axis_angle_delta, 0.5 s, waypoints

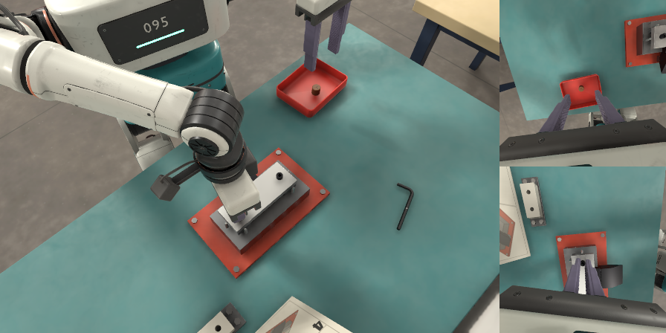R 504 -11 76, 0 0 -100, -100 -3 0, 12. L 294 290 130, 0 0 -100, 27 -96 0, 61. Base. Camera 750 -60 655, -47 17 -87, 43 90 -6

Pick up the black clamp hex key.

right position: -0.1 -0.1 0.0; rotation: 0.01 -0.01 -1.00 6.2; gripper: 2.7
left position: 0.0 0.0 0.0
base: 0.0 0.0 0.0
